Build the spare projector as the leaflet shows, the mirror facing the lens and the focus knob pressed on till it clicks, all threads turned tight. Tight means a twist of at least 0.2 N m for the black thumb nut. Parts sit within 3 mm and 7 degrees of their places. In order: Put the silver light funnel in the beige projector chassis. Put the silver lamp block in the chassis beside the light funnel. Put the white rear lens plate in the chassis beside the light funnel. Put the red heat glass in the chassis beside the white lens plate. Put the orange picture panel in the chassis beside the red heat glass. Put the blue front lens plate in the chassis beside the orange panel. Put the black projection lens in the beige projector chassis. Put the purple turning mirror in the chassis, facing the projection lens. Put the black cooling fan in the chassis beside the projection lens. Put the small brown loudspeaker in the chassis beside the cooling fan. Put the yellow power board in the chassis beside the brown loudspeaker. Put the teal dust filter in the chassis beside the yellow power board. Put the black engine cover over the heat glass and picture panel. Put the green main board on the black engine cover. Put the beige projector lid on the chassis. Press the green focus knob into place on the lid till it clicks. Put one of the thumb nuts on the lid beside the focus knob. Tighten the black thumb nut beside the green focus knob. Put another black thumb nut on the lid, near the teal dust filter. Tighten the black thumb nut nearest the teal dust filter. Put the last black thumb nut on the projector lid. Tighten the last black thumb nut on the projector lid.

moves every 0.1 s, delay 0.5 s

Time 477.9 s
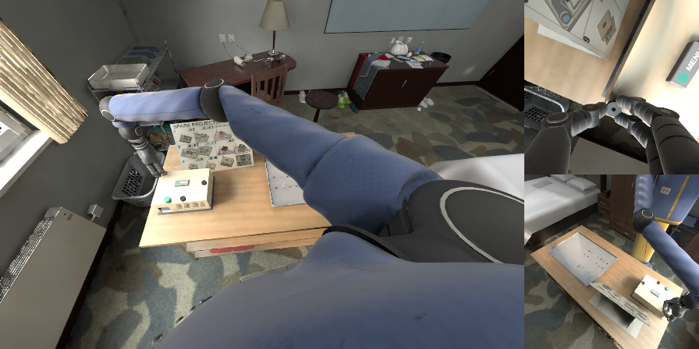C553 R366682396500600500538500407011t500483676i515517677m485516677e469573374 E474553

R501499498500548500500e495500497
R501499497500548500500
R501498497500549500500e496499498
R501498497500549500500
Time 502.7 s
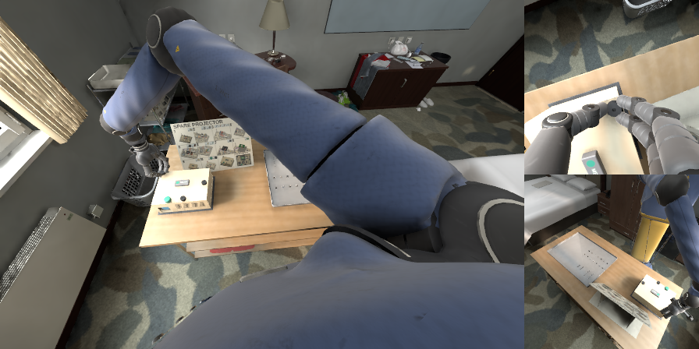C553 R366683395500600500544500590012t500483676i515517677m485517678e456535365 E474553

R501498499500558500500t500520491i500486494m500485494
R501498499500558500500
R502497498500557500500
R502498498500552500500e500517501
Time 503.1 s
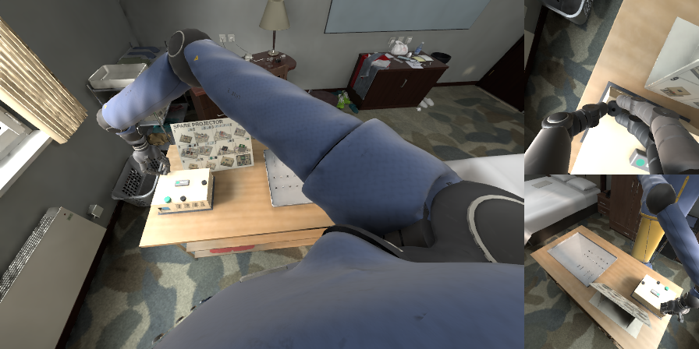C553 R366683395500600500596500527011t500483676i515517678m485517678e461545370 E474553

R502498498500546499500
R501497497500545499500t500519491i500488495m500487495
R501498497500550500500
R502498497500553500500
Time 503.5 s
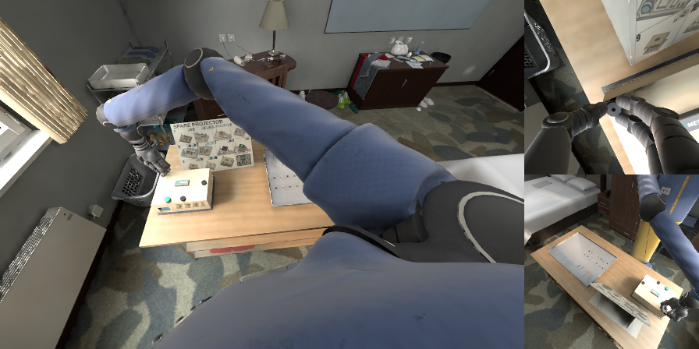C553 R366683396500600500585500447011t500482676i515516677m485516678e465555373 E474553

R502497497500554500500t500520491
R501498497500553500500
R501498496500553499500
R501497496500550499500
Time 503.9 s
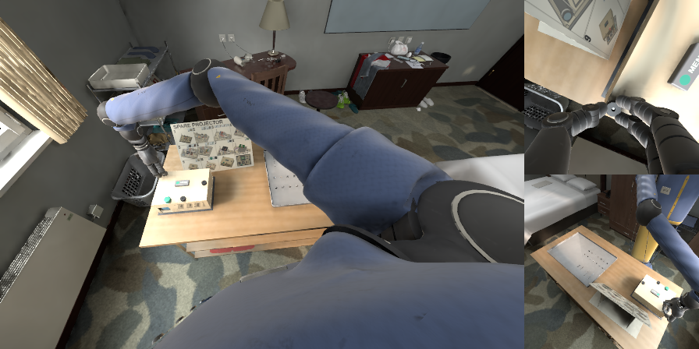C553 R366683396500600500531500405011t500482676i515516677m485516678e467561374 E474553

R500498496500534500500
hold
R500497497500502500500
hold
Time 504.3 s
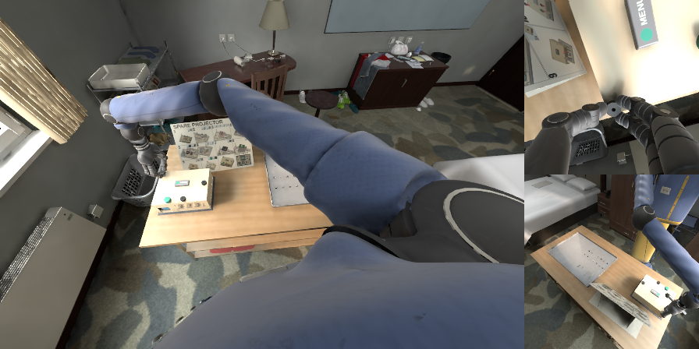C553 R367683396500600500456500410011t500482676i515516677m485517678e469569375 E474553

R499497497500501500500e492498496
R499497496500512500500e493490497
R499497496501525500500e492485497
R500497496501534500500e492483497
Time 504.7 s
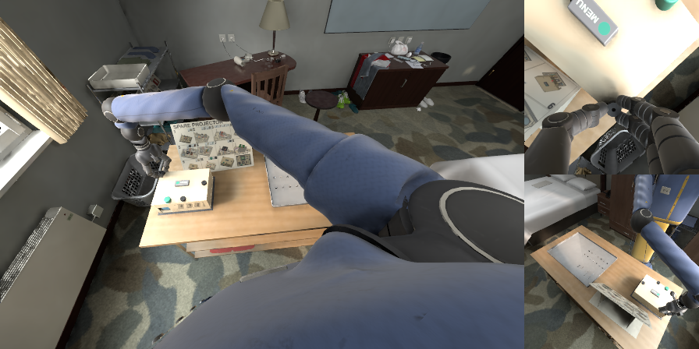C553 R367683396500600500431500428011t500483676i515517677m485517678e470572375 E474553

R500497497500534500500e492483496
R499497497500523500500
hold
hold
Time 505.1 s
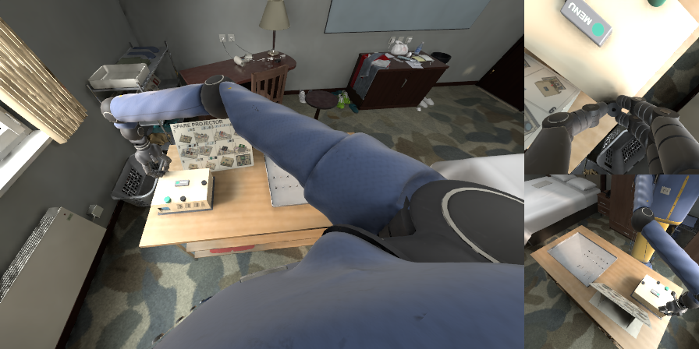C553 R367683396500600500419500441011t500483676i515517677m485517678e469567375 E474553

hold
R499497497500520500500
R499497497500542500500e498513496
R499497497500552500500
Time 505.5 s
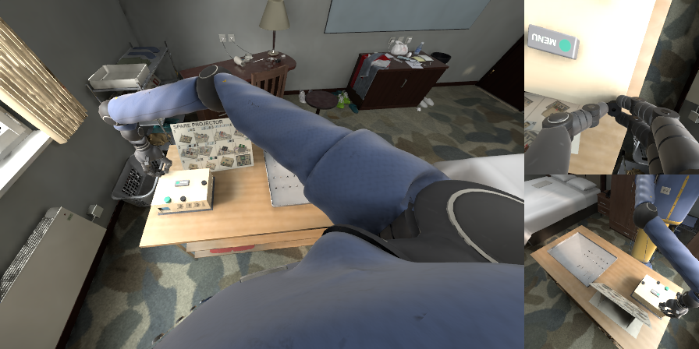C553 R367683396501600500404501472011t500483676i515517677m485517678e468563375 E474553

R499498497500552500500
R499497497501543500500
R499497498501523500500
R499497498500507500500
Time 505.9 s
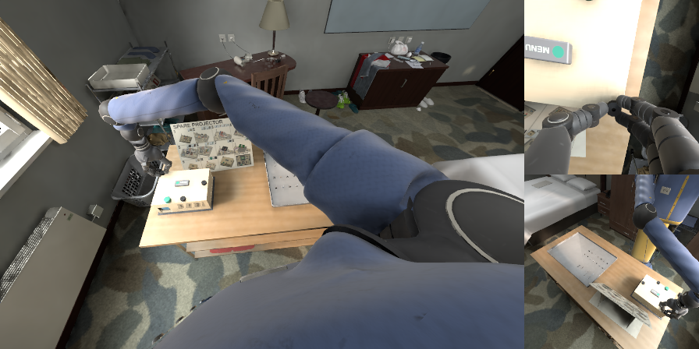C553 R367683395501600500400501490011t500483676i515517677m485517678e468564375 E474553

hold
hold
Rt500510496i500493497m500492497
Rt500501500i500499500m500499500
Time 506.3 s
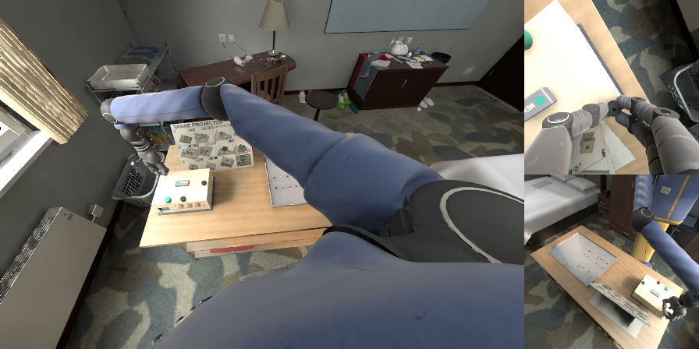C553 R367684395501600500415501553011t500483676i515517677m485517678e469571375 E474553

Rt500499500i500501500m500501500
Rt500498500i500503500m500503500
Rt500497499i500504499m500504499
Rt500494500i500506500m500506500
Rt500494500m500506500
Rt500496500m500504500
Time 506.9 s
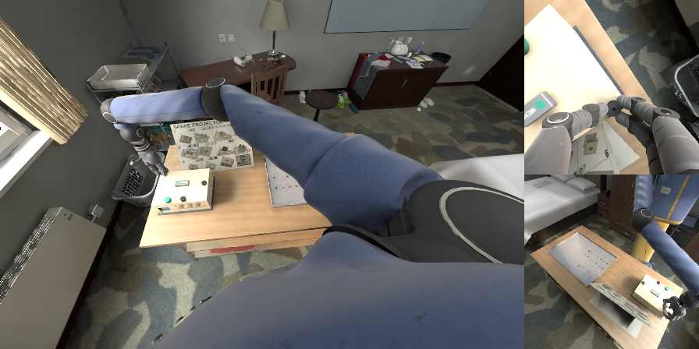C553 R367684395501600500416501555013t500482676i515517678m485518678e469572375 E474553

Rm500501500
hold
R500498499500495500500e497494498
R500496499500484500500e495488498
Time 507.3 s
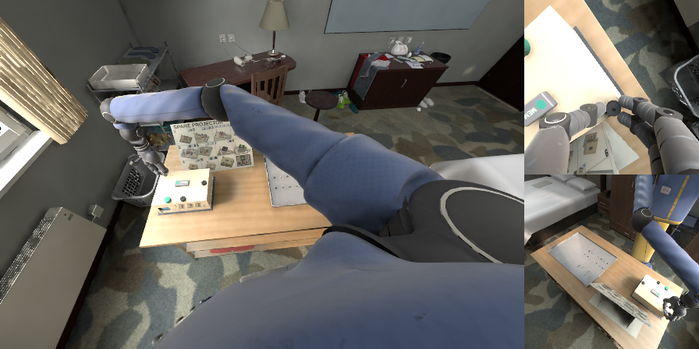C553 R367683395501600500416501555021t500478676i515521677m485522678e469571375 E474553

R501494500500471500500e494486498
R501496500500458500500e496487498
R501498500500450500500e494486497
R500499499500447500500
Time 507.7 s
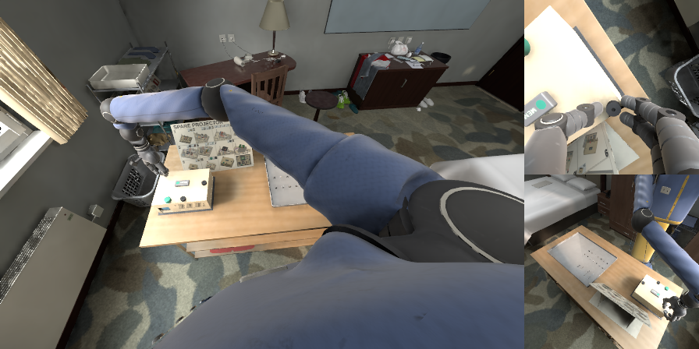C553 R367683395500600500415501553028t500474676i515524678m485525678e469570375 E474553

R499497500500447500500
R500500499500446500500e489484495
R499498500500445500500
R499498499500444500500
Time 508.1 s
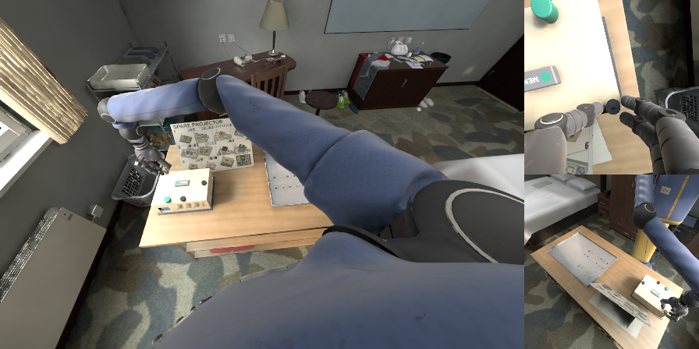C553 R367681395500600500401500510028t500474676i515524678m485525678e469564375 E474553

R499499499500444500500
R500499499500444500500e489482492
R499498499500444500500
R499498498500444500500
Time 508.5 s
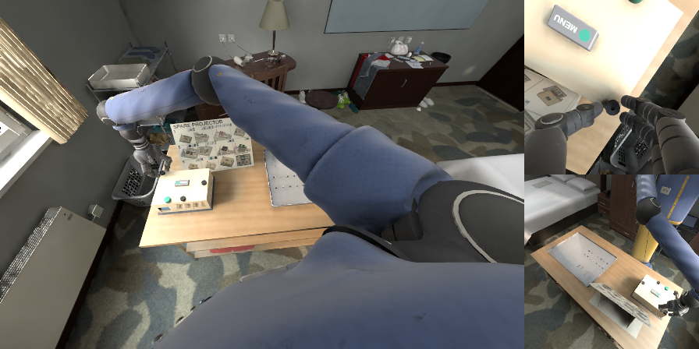C553 R367682396500600500422500437028t500474676i515524678m485525678e467558375 E474553

R499499499500445500500e487483488
R499498499500445500500
R499498498500444500500
R500497498500444500500
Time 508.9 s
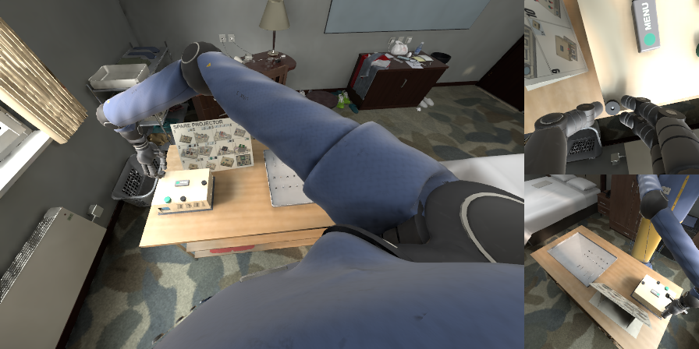C553 R366682396500600500492500400028t500474676i515524678m485525678e464549372 E474553

R500499497500445500500e485483484
R500499498500447500500
R500498498499449500500e490490488
R501498498499450500500e495499495
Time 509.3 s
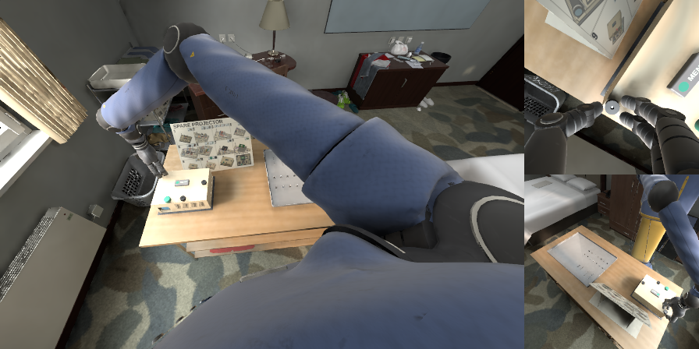C553 R366681396501600500573500432028t500474676i515524678m485525678e458537367 E474553

R500499498500450501500e498503499
R501501499500456500500e500507501
R501503499500466500500
R500502498500480500500e498509500
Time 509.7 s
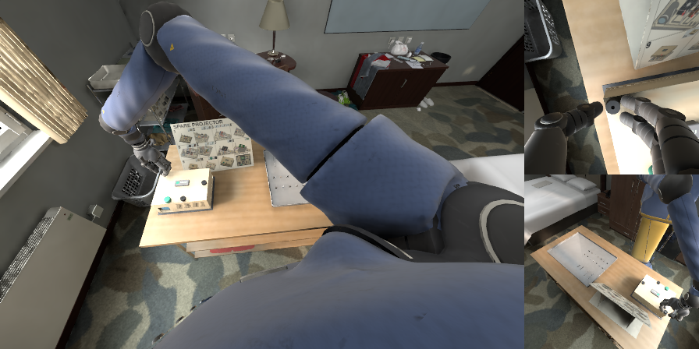C553 R366682395501600500600499503028t500474676i515524678m485525678e453529361 E474553

R500500498500492500500
hold
R501498500500500500500
hold
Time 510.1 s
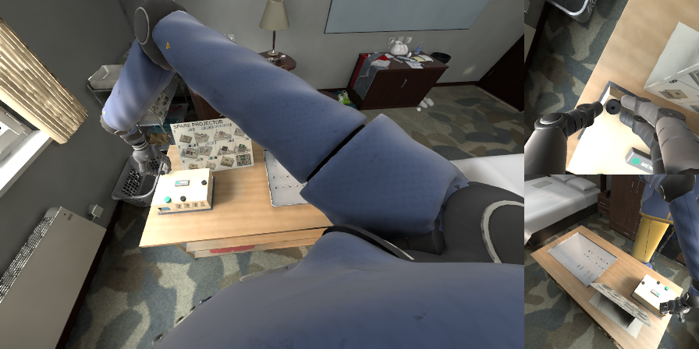C553 R366683395501600500579500561028t500474676i515524678m485525678e452529361 E474553

Rt500502500i500498500m500497500
Rt500510500i500490500m500490500
R500499499t500504499i500497499m500497499e499509501
Rt500501500i500499500m500498500e500510502
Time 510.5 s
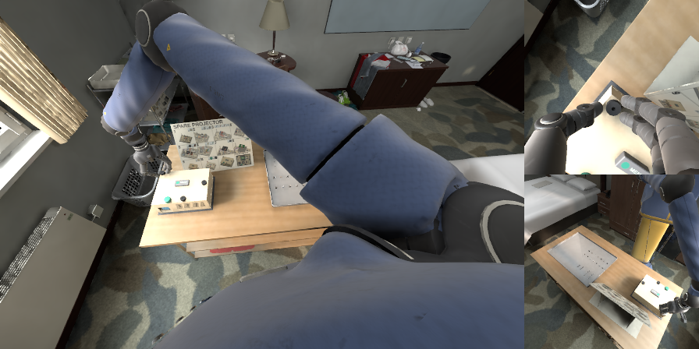C553 R366683395500600500575500567028t500474676i515524678m485525678e453530361 E474553

Rt500501500i500499500m500498500
Rt500511497i500491498m500491498
Rt500520493i500484495m500484495
Rt500517493i500487495m500487495
R500498499500501500500
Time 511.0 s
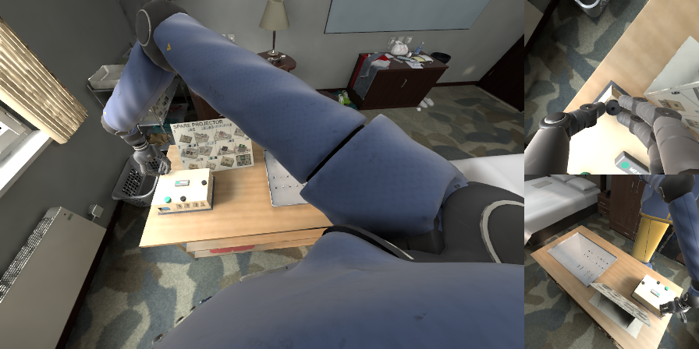C553 R366683395501600500575500566017t500479676i515520678m485519678e453531362 E474553

R500498499500514500500i500488496e507519510
R500498500500532500500e517536521
R500498500500542500500t500517492i500486495m500485494e521551525
R501498500500545500500t500520491i500484494m500484493e518551520
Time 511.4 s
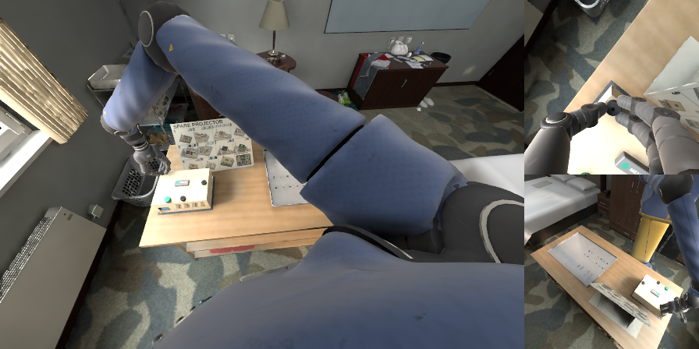C553 R366683395501600500575500567012t500482676i515517677m485516678e453531362 E474553

R501498500500545500500t500522490i500483493m500482493
R501498499501544500500
R501498499501530499500
R501498499500513499500
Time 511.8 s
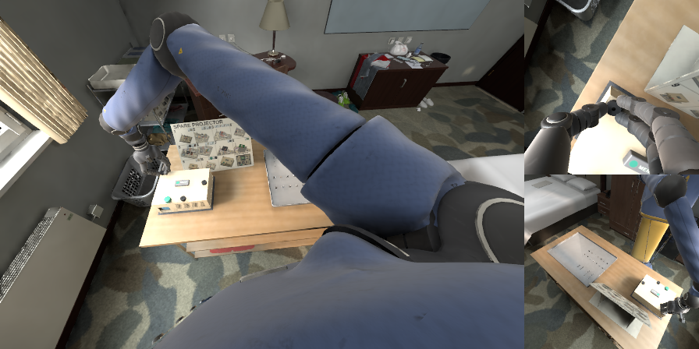C553 R366683395500600500587500550012t500482676i515517678m485517678e457536366 E474553

hold
hold
hold
R501498499500523500500
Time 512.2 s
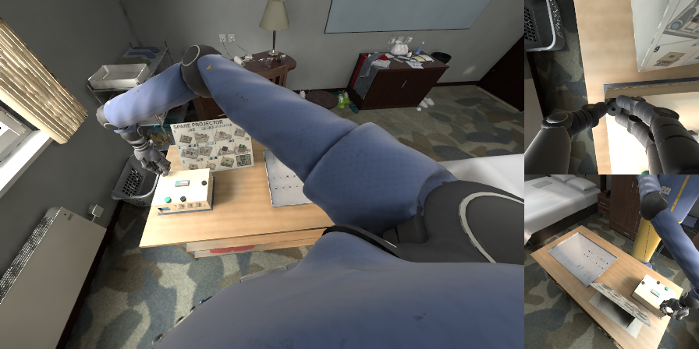C553 R366683395500600500599500488011t500482676i515517677m485516678e464551372 E474553

R502498499500546500500
R502498499500555500500
R502498499501554500500t500521490i500485494m500484493
R502498499501540500500
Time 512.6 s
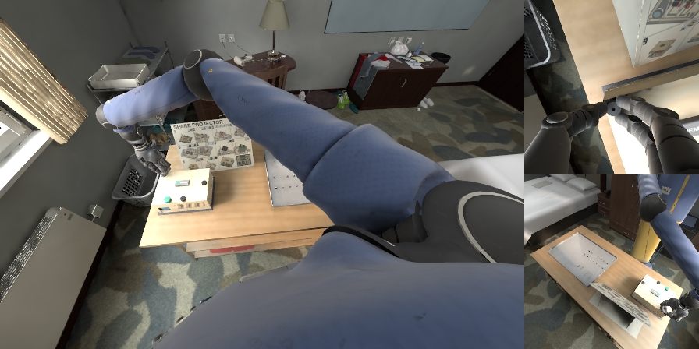C553 R366683396501600500597499477011t500482676i515516677m485516678e464553372 E474553

R501498498500518500500
R501498498500504500500
hold
hold
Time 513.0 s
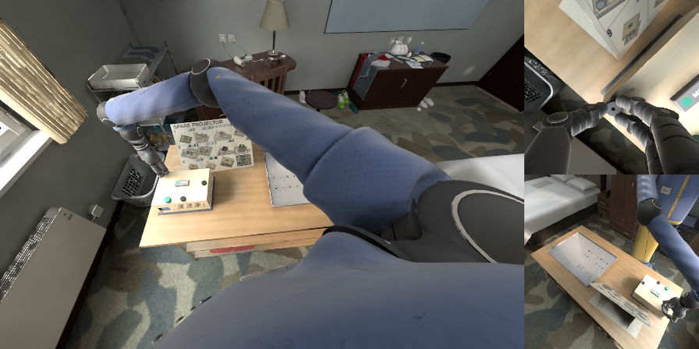C553 R366683396500600500566500425011t500482676i515516677m485516678e466559373 E474553

R501498498500521500500
R502498498500543500500
R502498498500554500500
R502498498500554500500
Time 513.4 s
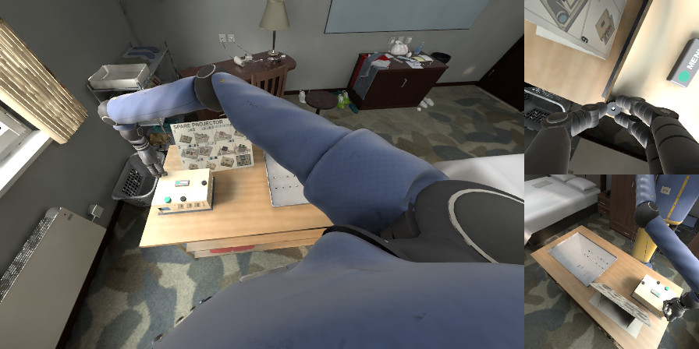C553 R366683396500600500544500410011t500482676i515516677m485516678e467563374 E474553

R502498498500542500500
R501498498500522500500
hold
hold
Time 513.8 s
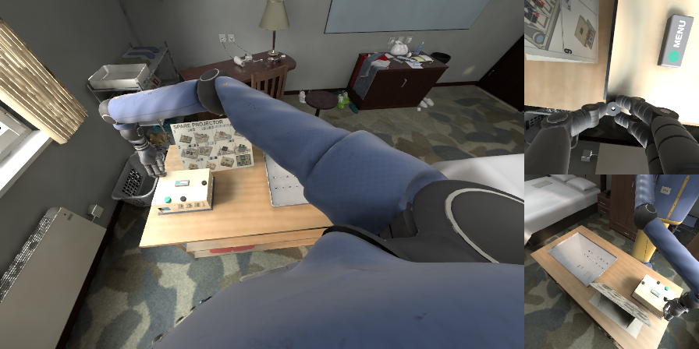C553 R366683396500600500497500400012t500482676i515516677m485516678e469567375 E474553

R501498497500521499500t500522490m500481492
R501498497500542500500
R501498497500553500500
R500498498500554500500
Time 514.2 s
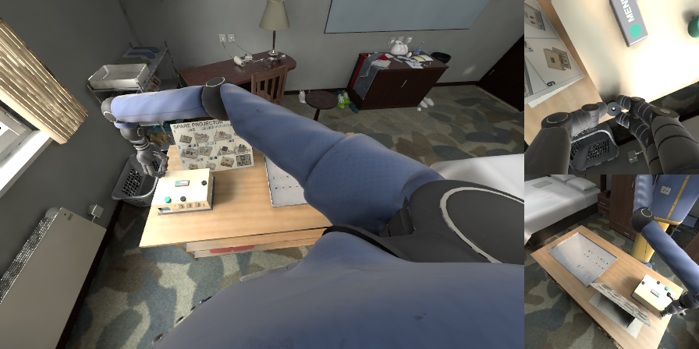C553 R367683396500600500460500408012t500482676i515516677m485517678e470571375 E474553

R498498499500544500500i500490496m500476491e494507495
R497498500500524500500t500519491i500492496
hold
R498498501501502500500t500518492i500495498m500477491
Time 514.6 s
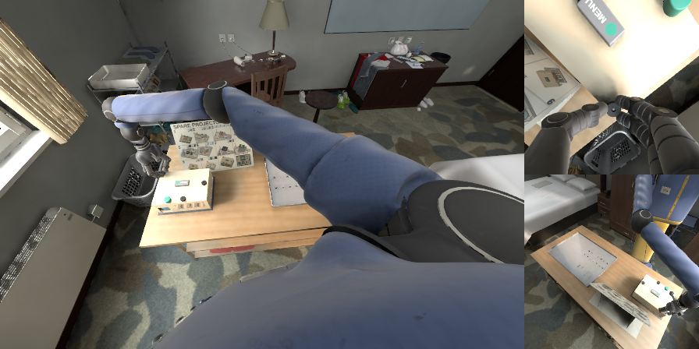C553 R367683396500600500423500436010t500483676i515513677m485520678e471575375 E474553

hold
Ri500496498
Rt500510496i500498499m500487496
Rt500501500i500499500m500499500
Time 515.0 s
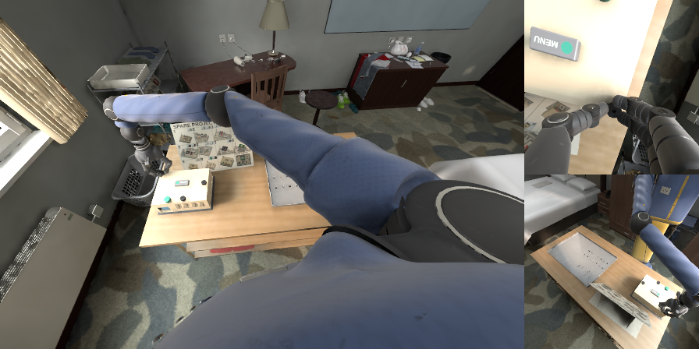C553 R367683395501600499405500470010t500483676i515511676m485521679e470577375 E474553

Rt500499500i500501500m500501500
Rt500498500i500503500m500502500
Rt500497500i500505500m500503500
Rt500493499i500512500m500506499
Rt500483500i500522501m500512499
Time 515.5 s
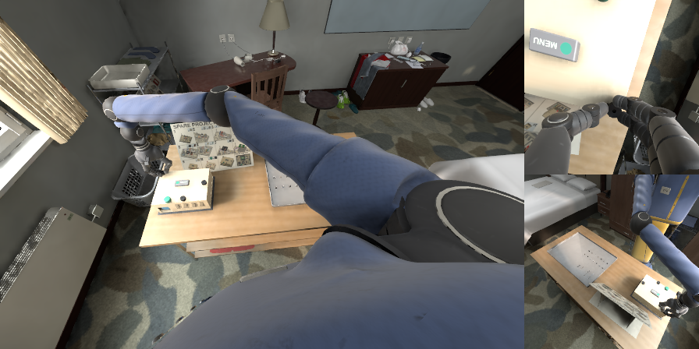C553 R367683395501600500404501471011t500482676i515511676m485521679e470576375 E474553

Rt500487500i500525501m500509499
Ri500522501
R499499497i500506501m500501500
R499495497i500498501
R500489498t500500501i500494501e495490499
